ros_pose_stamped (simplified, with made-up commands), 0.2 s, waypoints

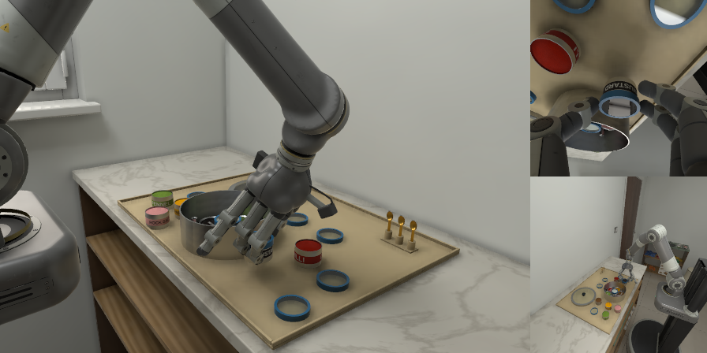R 475 -79 945, -4 41 -91, -98 -20 -4, 56, tips 0 -40 175, 30 35 177, 0 39 178, -30 115 165. Base. Camera 25 -630 1300, 61 73 -32, 77 -64 1
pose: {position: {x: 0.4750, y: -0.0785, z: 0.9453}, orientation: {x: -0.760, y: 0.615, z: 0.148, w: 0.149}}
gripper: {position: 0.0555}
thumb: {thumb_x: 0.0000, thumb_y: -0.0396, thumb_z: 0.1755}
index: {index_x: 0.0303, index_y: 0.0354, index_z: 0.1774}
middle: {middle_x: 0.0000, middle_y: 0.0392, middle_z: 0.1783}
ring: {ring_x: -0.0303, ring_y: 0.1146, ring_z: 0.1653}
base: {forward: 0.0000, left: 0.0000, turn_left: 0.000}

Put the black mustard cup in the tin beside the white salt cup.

pose: {position: {x: 0.4802, y: -0.0560, z: 0.9957}, orientation: {x: -0.759, y: 0.616, z: 0.148, w: 0.149}}
gripper: {position: 0.0406}
thumb: {thumb_x: 0.0000, thumb_y: -0.0384, thumb_z: 0.1751}
index: {index_x: 0.0303, index_y: 0.0351, index_z: 0.1773}
middle: {middle_x: 0.0000, middle_y: 0.0355, middle_z: 0.1779}
ring: {ring_x: -0.0303, ring_y: 0.1139, ring_z: 0.1659}
